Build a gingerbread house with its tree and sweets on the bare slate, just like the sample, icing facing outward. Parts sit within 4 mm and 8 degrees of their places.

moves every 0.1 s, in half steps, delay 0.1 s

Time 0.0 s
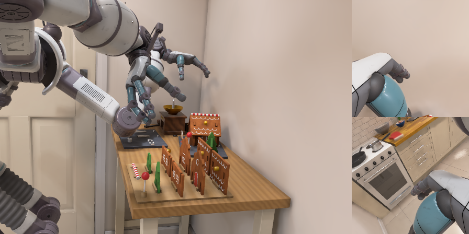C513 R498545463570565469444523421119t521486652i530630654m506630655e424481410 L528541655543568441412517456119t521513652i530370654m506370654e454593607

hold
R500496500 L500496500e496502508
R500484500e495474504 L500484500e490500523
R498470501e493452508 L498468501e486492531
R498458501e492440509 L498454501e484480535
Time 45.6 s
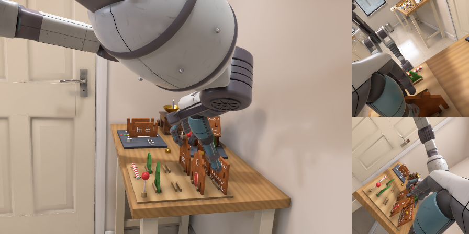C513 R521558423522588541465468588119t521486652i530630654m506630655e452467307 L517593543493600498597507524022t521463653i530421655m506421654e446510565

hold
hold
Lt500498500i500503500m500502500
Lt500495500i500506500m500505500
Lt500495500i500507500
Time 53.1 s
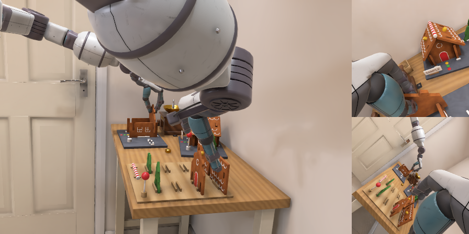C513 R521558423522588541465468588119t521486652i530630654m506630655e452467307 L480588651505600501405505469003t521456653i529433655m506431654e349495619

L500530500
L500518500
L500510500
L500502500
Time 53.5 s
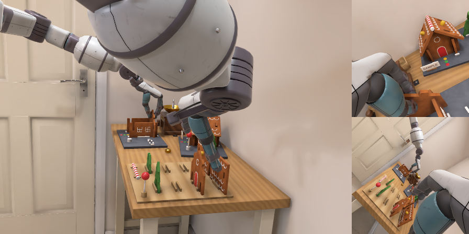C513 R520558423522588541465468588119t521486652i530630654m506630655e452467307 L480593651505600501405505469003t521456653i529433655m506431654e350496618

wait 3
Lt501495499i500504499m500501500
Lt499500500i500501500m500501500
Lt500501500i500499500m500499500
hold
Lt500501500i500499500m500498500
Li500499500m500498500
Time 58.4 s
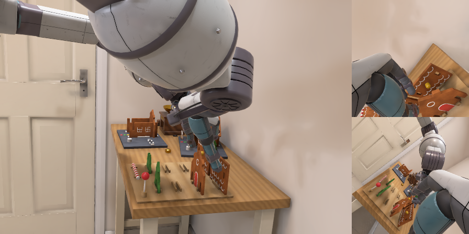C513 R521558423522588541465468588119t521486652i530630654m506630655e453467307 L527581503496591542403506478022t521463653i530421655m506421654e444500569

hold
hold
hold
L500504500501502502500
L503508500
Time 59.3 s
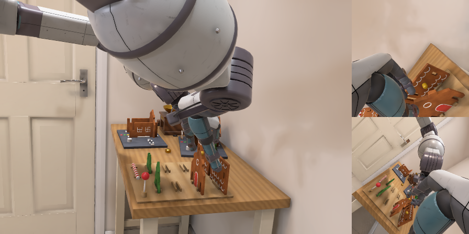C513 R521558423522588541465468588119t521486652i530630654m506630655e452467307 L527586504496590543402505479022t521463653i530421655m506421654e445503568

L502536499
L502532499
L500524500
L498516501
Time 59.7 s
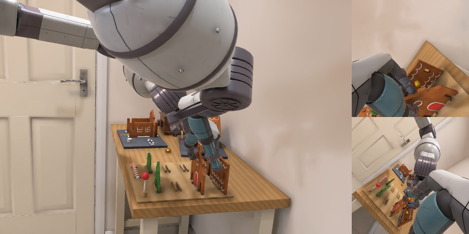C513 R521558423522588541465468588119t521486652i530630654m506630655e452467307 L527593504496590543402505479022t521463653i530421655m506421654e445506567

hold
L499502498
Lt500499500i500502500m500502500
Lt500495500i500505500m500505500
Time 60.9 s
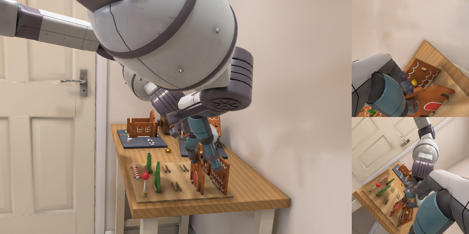C513 R521558423522588541465468588119t521486652i530630654m506630655e452467307 L527594503496590543402505480005t521458654i530432655m506432655e445507567

Lt501488497i500503498m500500499
Li500505498m500502499
Li500506498m500504499
Li500507498
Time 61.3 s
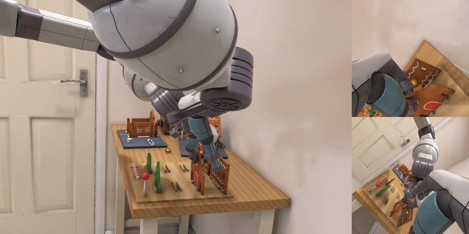C513 R521558423522588541465468588119t521486652i530630654m506630655e452467307 L527594504496590543402505480004t522455653i530431655m505431655e445507567

hold
hold
L500494500
L501488502
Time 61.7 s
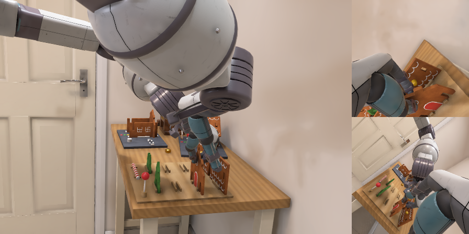C513 R521558423522588541465468588119t521486652i530630654m506630655e452467307 L527593504496590543402505480003t522455653i530431655m505431655e445507567

L500476503
L496466508e496476511
L494460525e489470524
L491458543e477470539
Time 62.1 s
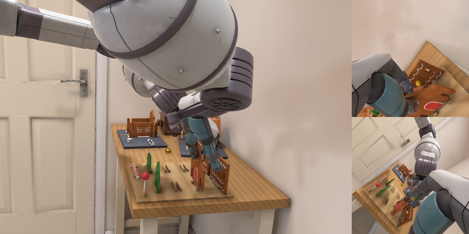C513 R521558423523588541465468588119t521486652i530630654m506630655e452467307 L527587506496590543402506480003t522455653i530431655m505431655e444502570

L484464566e462474553
L481470586e450474562
L475480601e438480570
L471486609e429482571
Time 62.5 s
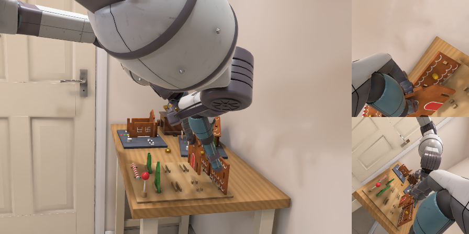C513 R521558423522588541465468588119t521486652i530630654m506630655e452467307 L523580523496590543402505480003t522455653i530431655m505431655e433497583

L471488612500498500500e423482571
L468488612e421484568
L465490611500498503500e417486563
L463488611e413488558
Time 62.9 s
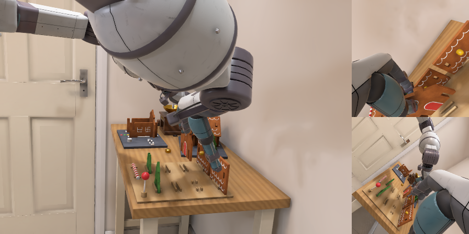C513 R520558423522588541465468588119t521486652i530630654m506630655e452467307 L515578547495590543402505479003t522455653i530431655m505431655e415494598

L461486609e411486555
L455490607e408488552
L453486606e405488547
L452486607e403490541
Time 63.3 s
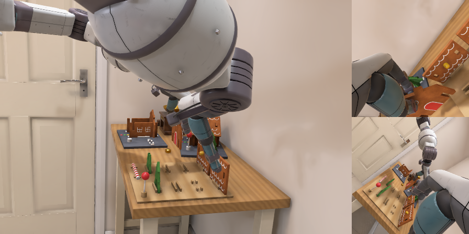C513 R521558423522588541465468588119t521486652i530630654m506630655e452467307 L507576568495590543402504479003t522455653i530431655m505431655e395491609

L449488604e403492536
L445488602e402494531
L442488601e403496526
L441488600e402496521
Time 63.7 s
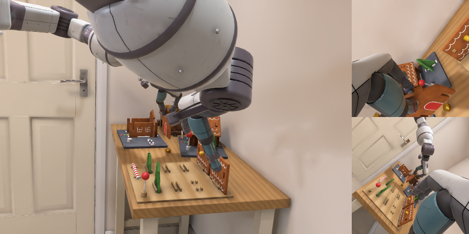C513 R521558423522588541465468588119t521486652i530630654m506630655e452467307 L494573593495590543402504478003t522455653i530431655m505431655e374490616

L440488598500498500500e401498517
L436488596e400498512
L432488594
L431488593
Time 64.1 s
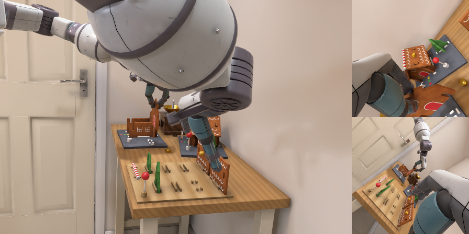C513 R521558423522588541465468588119t521486652i530630654m506630655e452467307 L480570614494590543403504478003t522455653i530431655m505431655e352489619

L429488591501500502500
L427490588
L432494582
L440500573498498501500
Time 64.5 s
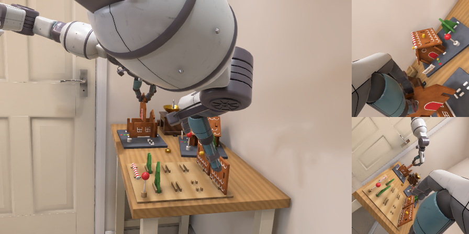C513 R520558423522588541465468588119t521486652i530630654m506630655e452467307 L464568633494590543403504478003t522455653i530431655m505431655e332491618

L452508556
L465514540
L482514522
L493512511
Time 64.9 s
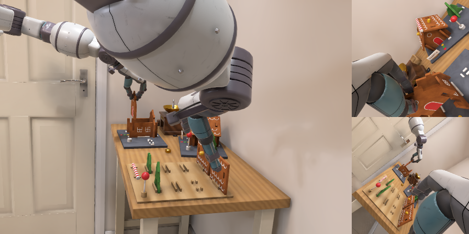C513 R520558423522588541465468588119t521486652i530630654m506630655e452467307 L456570643493590542403503477003t522455653i530431655m505431655e324492616

hold
L500502500
hold
hold
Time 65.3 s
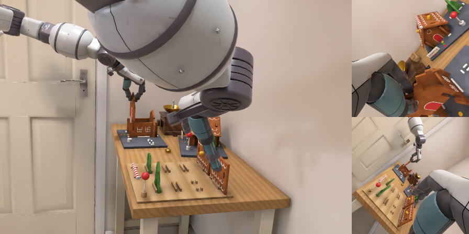C513 R521558423522588541465468588119t521486652i530630654m506630655e452467307 L456571643493590542403503477003t522455653i530431655m505431655e324492616

L500502500
L500504500
L500506500502500499500
L500510500
L499514498502502499500
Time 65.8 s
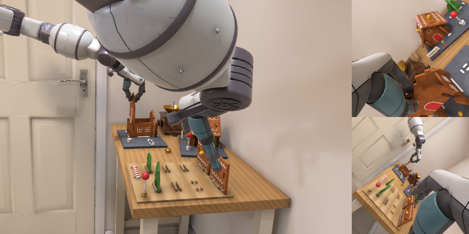C513 R521558423522588541465468588119t521486652i530630654m506630655e452467307 L456573643494590543403504477003t522455653i530431655m505431655e324492616

L499516498
L500524500
L500532500
L500540500m501504498
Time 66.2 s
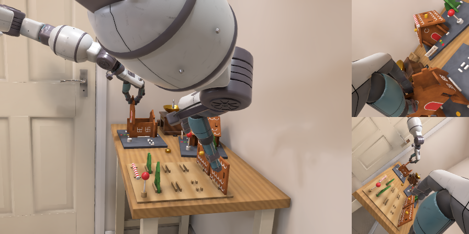C513 R520558423522588541465468588119t521486652i530630654m506630655e452467307 L456577643494590543403504478003t522455653i530431655m505431655e325492617

L500546500
L500548500
L500546500
L500538500
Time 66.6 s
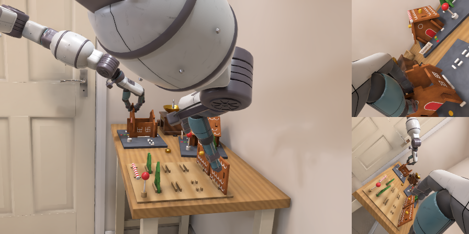C513 R521558423522588541465468588119t521486652i530630654m506630655e452467307 L456587643494590543403504478003t522455653i530431655m506431655e329493617

L499530498
L500518500
L500510500
hold
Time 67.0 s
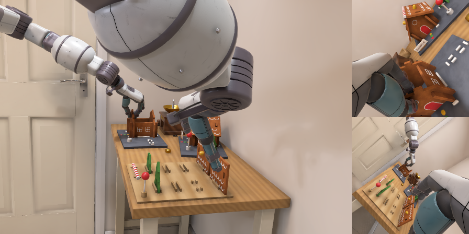C513 R521558423522588541465468588119t521486652i530630654m506630655e452467307 L456593643494590544403504478003t522455653i530431655m506431655e331494617

hold
Lt500494498i499505498m500503498
Lt500498499i500502499m500501499
Lt500501500i500499500m500499500
hold
Li500499500m500499500
Lt500501500i500499500m500499500
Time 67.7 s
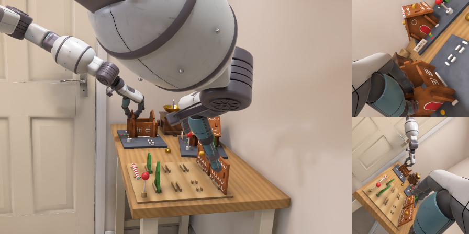C513 R521558423522588541465468588119t521486652i530630654m506630655e452467307 L456593643494590543403504478006t521457653i530430655m506430655e331494617

Lt500503500i500497500m500496500
Lt500507500i500491500m500492500
Lt500507500m500492500
Lt500504500
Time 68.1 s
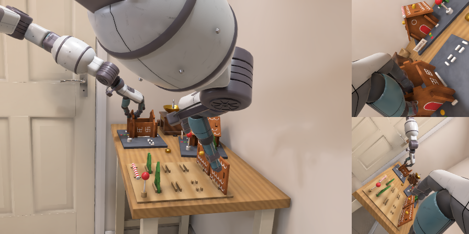C513 R521558423522588541465468588119t521486652i530630654m506630655e452467307 L456593643494590543403504478016t521461653i530424655m506425654e331494617

hold
hold
hold
L500494500
L500488500
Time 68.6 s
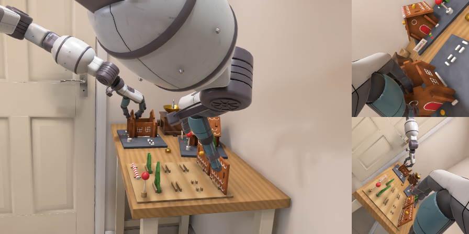C513 R521558423522588541465468588119t521486652i530630654m506630655e452467307 L456592643494590544403504478023t521464653i530421655m506421654e330494617

L500476500
L500466500
L502456493
L510450484
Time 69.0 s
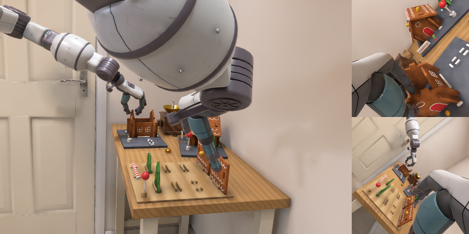C513 R521558423522588541465468588119t521486652i530630654m506630655e452467307 L456586642494590543403504478023t521464653i530421655m506421654e328493617

L522454470497500500500
L533466451
L547482430497500500500e545492508
L557494417496500498500e565490508
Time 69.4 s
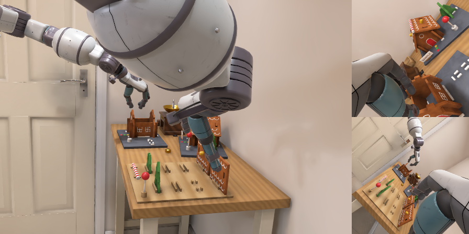C513 R520558423523588541465468588119t521486652i530630654m506630655e452467307 L465578630495591541403505478023t521464653i530421655m506421654e333492618

L565498408496500498500
L564508404494500499500
L566508400494500499500
L564506401496500498500e590498498
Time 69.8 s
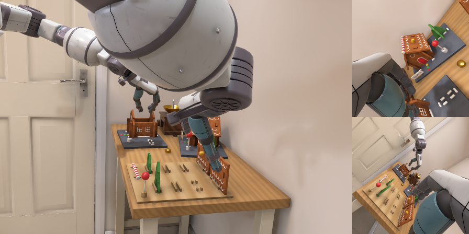C513 R521558423522588541465468588119t521486652i530630654m506630655e453467307 L479579609496592538403505478023t521464653i530421655m506421654e350492619

L564506401496500498500e596496493
L567506401495500497500e600500488
L567508401495500497500e597504484
L564508401494502499500e598506479
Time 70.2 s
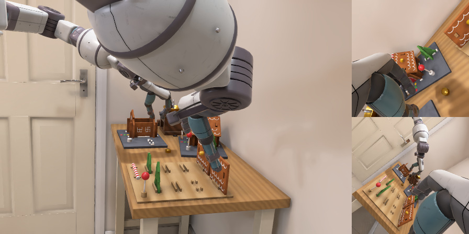C513 R521558423522588541465468588119t521486652i530630654m506630655e452467307 L492580590498594535403506477023t521464653i530421655m506421654e372492616

L564506401494502499500e597506474
L567506401495500497500e598508469
L566506402495500497500e597510464
L564506401e596510460
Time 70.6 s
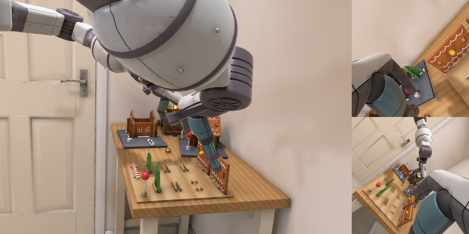C513 R521558423522588541465468588119t521486652i530630654m506630655e452467307 L508582566499595531403506477023t521464653i530421655m506421654e393493610

L566506402496500498500e594514454
L567504401495500497500e591512451
L564506401495502497500e588512446
L563510399496502498500e585514443
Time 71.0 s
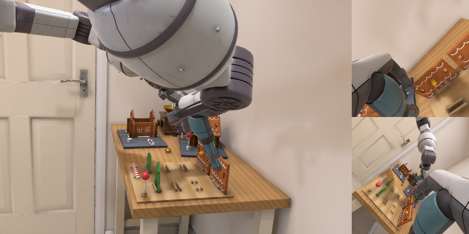C513 R520558423522588541465468588119t521486652i530630654m506630655e453467307 L521584547500596528403507477023t521464653i530421655m506421654e413496599

L567504401495500497500e583512437
L566508402495500497500e579516435
L563506405495502497500e572516433
L559506407e566516432
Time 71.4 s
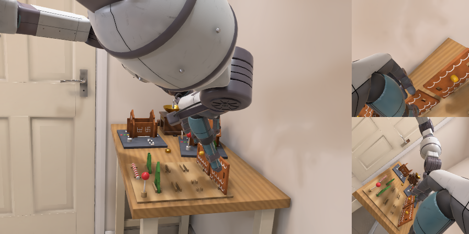C513 R521558423522588541465468588119t521486652i530630654m506630655e453467307 L537585523501597524403507478023t521464653i530421655m506421654e431499585

L552502421496500498500e554514439
L540504438496500498500e543514451
L527502461e526508469
L516504475e517506479
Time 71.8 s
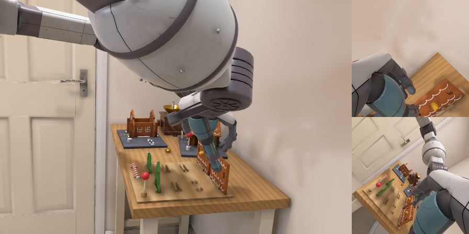C513 R521558423522588541465468588119t521486652i530630654m506630655e452467307 L545586511502597523403507477023t521464653i530421655m506421654e441501574

L509500488
L502500496499500498500
hold
hold
